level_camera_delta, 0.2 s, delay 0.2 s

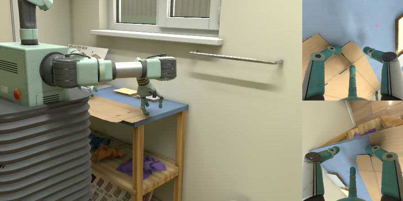R 13 452 1549, 27 92 29, -96 25 8, 73, tips 0 -45 147, 38 22 146, -38 23 147. L -351 456 1847, 35 93 12, 61 -33 72, 62, tips 0 39 147, 33 -20 147, -34 -20 146. Base. Camera 483, 1 26 97, 100 -2 0

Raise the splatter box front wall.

R500499498500500500505t500500500i505502500m500500500 L499501498499500500501t500500500i500497500m500500500 B500500500
